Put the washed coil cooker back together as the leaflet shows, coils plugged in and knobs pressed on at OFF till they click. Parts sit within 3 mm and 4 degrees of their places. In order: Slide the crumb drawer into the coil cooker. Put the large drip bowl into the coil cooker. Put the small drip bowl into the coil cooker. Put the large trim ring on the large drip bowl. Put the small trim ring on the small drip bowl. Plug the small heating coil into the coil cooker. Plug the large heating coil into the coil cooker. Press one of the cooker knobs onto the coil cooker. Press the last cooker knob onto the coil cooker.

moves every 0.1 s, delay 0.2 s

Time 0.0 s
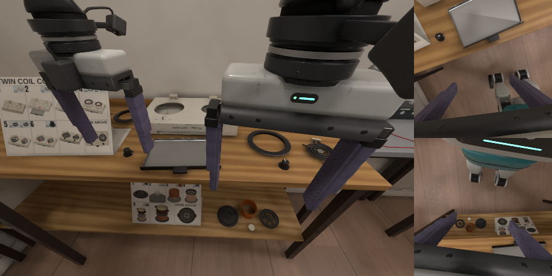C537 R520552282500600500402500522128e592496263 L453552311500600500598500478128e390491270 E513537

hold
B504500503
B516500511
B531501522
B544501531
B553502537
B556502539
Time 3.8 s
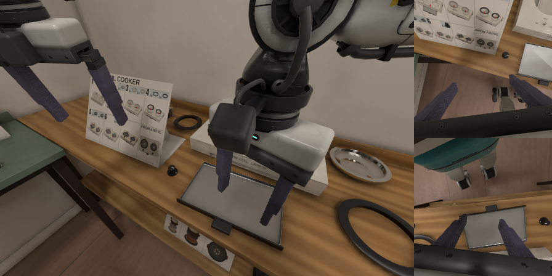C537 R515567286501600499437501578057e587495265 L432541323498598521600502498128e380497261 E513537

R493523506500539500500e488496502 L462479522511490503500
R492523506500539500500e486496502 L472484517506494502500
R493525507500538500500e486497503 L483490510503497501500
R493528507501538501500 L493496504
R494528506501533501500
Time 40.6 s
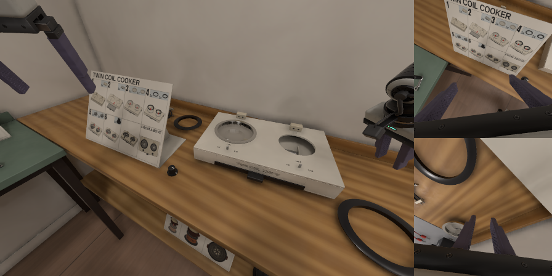C537 R635579323552585506488501599035e621515246 L415531334491593536599504514128e377500258 E513537

R545503473500518499500e506503490
R545503473500517499500
R545503473500515499500
R545504473500514500500
R545506473500513500500
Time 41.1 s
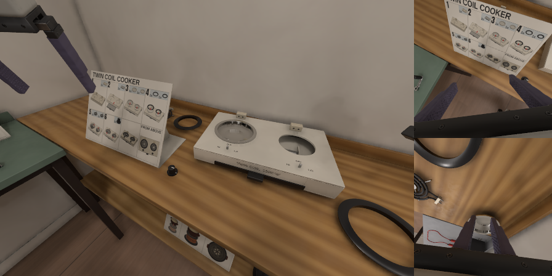C537 R660580309551585489521500598035e625518240 L415530334491593536599504514128e377500258 E513537

R544507474500511499500
R538510478500508499500
R526512486
R514510492e504508495
R506504498500500499500e502506497
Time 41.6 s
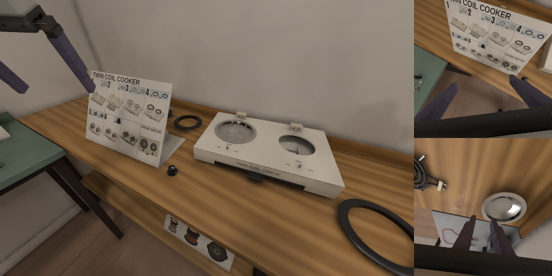C537 R682585295548585479541500591035e628523238 L415530334491593536599504514128e377500258 E513537

hold
hold
hold
hold
R499513500
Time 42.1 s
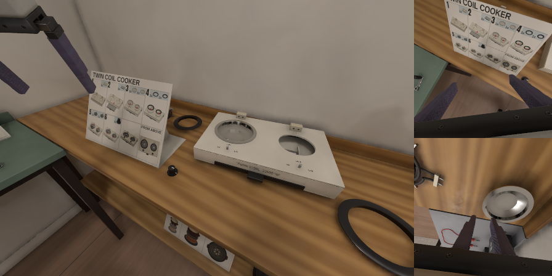C537 R685587294548585479540500591035e628524237 L415531334491593536599504514128e377500258 E513537

R499525500
R499527499
R499522500
R499516500
R500510500
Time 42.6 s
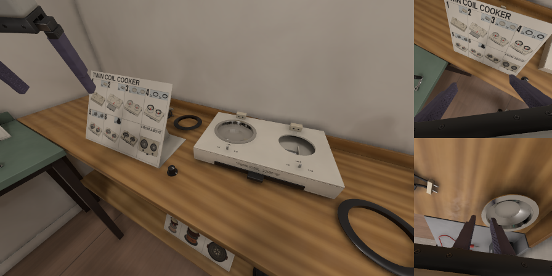C537 R684597294548585478541500591035e629528238 L415531334491593536599504514128e377500258 E513537

R500505500
hold
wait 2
R500500501500500500464
hold
R500500500
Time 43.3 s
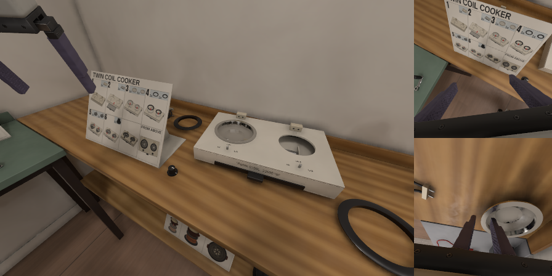C537 R684600294548585478541500591035e629529238 L415531334491593536599504514128e377500258 E513537

hold
hold
hold
hold
hold
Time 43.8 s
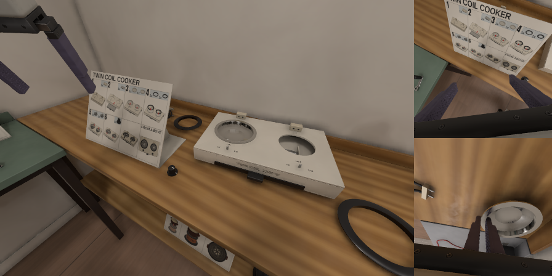C537 R684600294548585478541500591011e629529238 L415531334491593536599504514128e377500258 E513537

R500496500
R500488500
R497479502
R492472504
R482470510500497500500
R470473517500492500500
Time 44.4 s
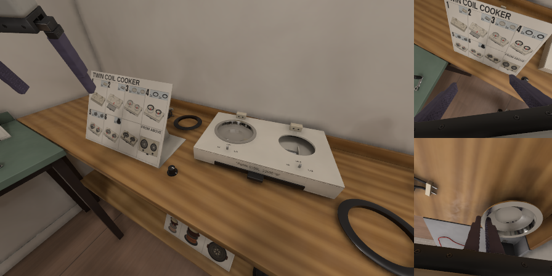C537 R683594294548585479540500591011e629526238 L415531334491593536599504514128e377500258 E513537

R462479522499489500500
R459484524499487500500
R457489525499485501500e495490506
R456491525498483501500e494490507
R457493524498483500500e493491509
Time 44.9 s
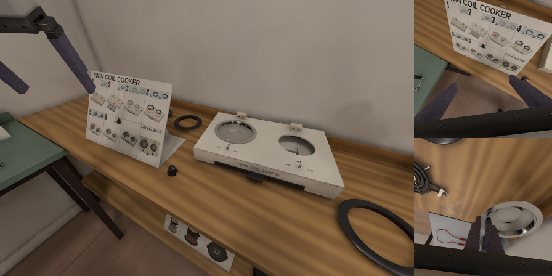C537 R665581305552585487523501597011e627520239 L415531334491593536599504514128e377500258 E513537

R459493524499483500500e493491509
R460493524499483501500
R460493524499483501500
R460494523499482500500
R460494523499482500500
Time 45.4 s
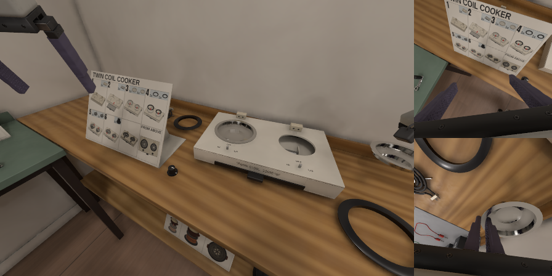C537 R642577318553585502490504599011e623516244 L415531334491593536599504514128e377500258 E513537

R459493524498483500500
R457493525498483500500
R456493525499483499500
R455493525500484500500
R454495525500486500500e480492520
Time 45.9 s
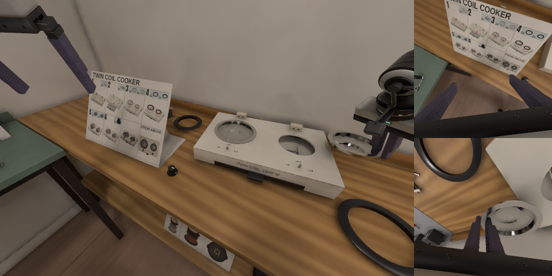C537 R619574331551585517458507590011e616513253 L415531334491593536599504514128e377500258 E513537

R454497525499487500500
R461501522500490499500
R474508515500495500500
R487508508
R495504503
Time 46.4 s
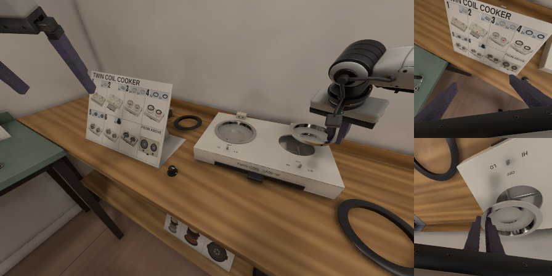C537 R596573344547584527438509578011e605511263 L415531334491593536599504514128e377500258 E513537

hold
hold
hold
R501512500
R501522499
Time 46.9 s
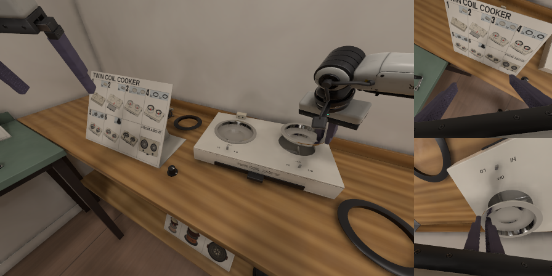C537 R593575345546585527438509578011e604512264 L415531334491593536599504514128e377500258 E513537

R502523499
R500518500
R499512501
R498508502
R497505503501499501500
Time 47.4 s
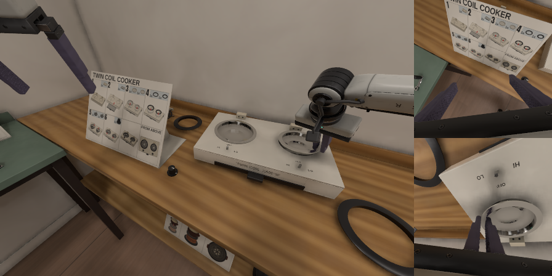C537 R594585345546584527438509578011e605516266 L415531334491593536599504514128e377500258 E513537

R497505504502499502500
R498505502502500502500
R499504500502500502500
R500503499502500502500
R501502499
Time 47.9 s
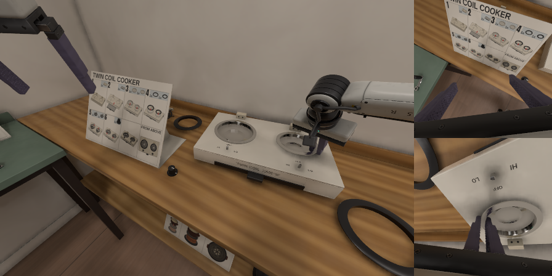C537 R593588346544585530438505578011e606517266 L415531334491593536599504514128e377501258 E513537

R501500499
hold
hold
R500500500500500500514
hold
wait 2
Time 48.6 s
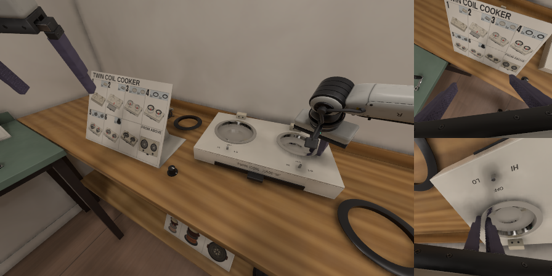C537 R593588346543585531437504578011e607518265 L415531334491593536599504514128e377500258 E513537

R500499500
R500491500
R501481498
R504473492499502501500
R507472484498504503521
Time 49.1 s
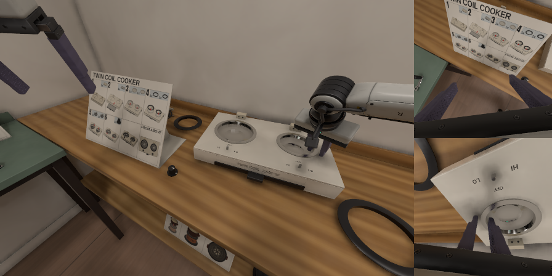C537 R593585345543585531437504578025e607516264 L415531334491593536599504514128e377500258 E513537

R513482469495511509500
R518496454492518515500
R519508449491522520500e526506471
R518517450491524523500e528512467
R516525453493524523500
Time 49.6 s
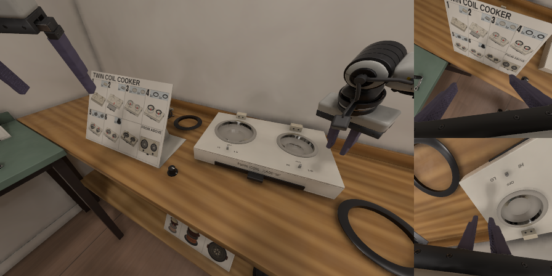C537 R600576330533593515454501589035e617514252 L415531334491593536599504514128e377501258 E513537

R513530459496522520500
R509529473498514514500
R505523486499507507500
R501513495499503502500
hold
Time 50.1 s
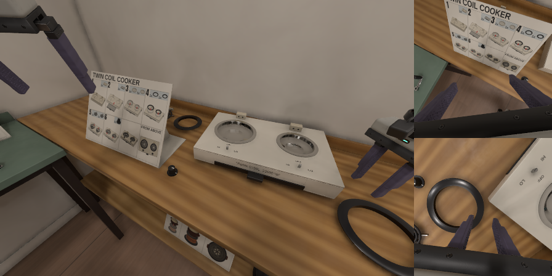C537 R607590309501600501488499599046e629524236 L415531334491593536599504514128e377500258 E513537

hold
hold
R500513500
R500526500499500501500
R501528500
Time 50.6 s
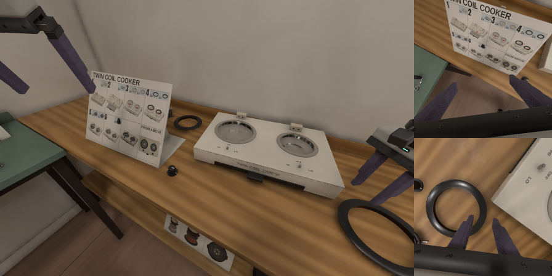C537 R607593309500600501489499599046e629525237 L415531334491593536599504514128e377500258 E513537

R501523501
R500516500
R499510500
R500505500
hold
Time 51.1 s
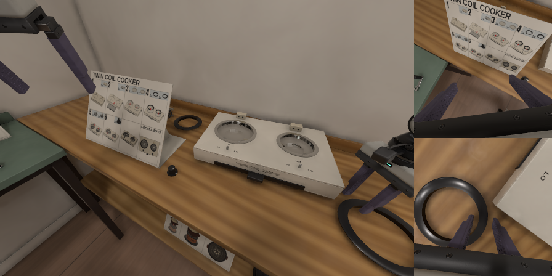C537 R607605309499600499489501599046e629529238 L415531334491593536599504514128e377500258 E513537

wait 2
R500500500500500500460
R500500500500500500460
R500500500500500500460
R500500500500500500460
R500500500500500500477
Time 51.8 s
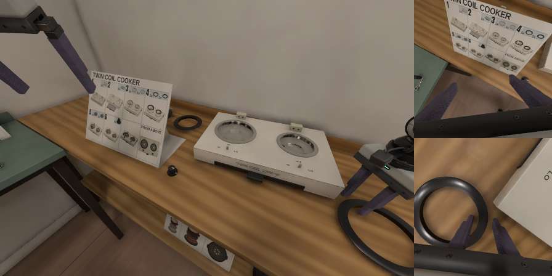C537 R607606309500600500489500599032e629529237 L415531334491593536599504514128e377500258 E513537

hold
R500495500
R500488500
R501480500e499490498
R503472499
R507466496500500499500
